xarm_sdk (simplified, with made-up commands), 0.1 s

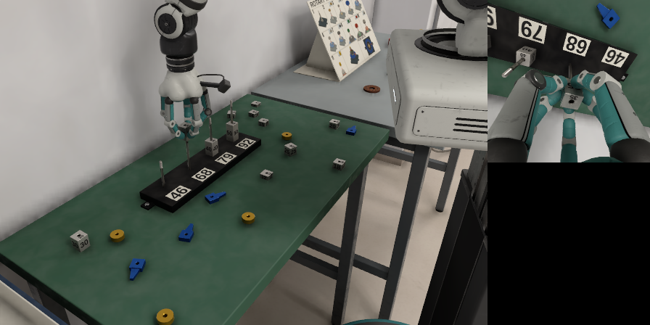R 580 -91 127, 0 0 -100, 85 52 0, 22, tips 0 -17 146, 17 -5 146, 12 16 146, -10 16 147, -16 -5 145. Base. Camera 240 763 599, 20 -83 -53, -97 -22 -2
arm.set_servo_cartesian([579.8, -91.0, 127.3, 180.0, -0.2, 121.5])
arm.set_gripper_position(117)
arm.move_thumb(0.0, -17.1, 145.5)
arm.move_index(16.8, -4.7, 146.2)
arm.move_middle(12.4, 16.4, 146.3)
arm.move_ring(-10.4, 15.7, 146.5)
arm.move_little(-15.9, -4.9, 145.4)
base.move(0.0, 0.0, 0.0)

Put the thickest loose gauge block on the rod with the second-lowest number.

arm.set_servo_cartesian([579.6, -91.3, 106.9, 180.0, -0.2, 121.5])
arm.set_gripper_position(34)
arm.move_thumb(1.0, -7.0, 139.8)
arm.move_index(-3.2, 5.3, 132.2)
arm.move_middle(-1.4, -3.7, 132.3)
arm.move_ring(3.7, -3.3, 132.5)
arm.move_little(-7.7, 8.9, 138.4)
base.move(0.0, 0.1, 0.0)
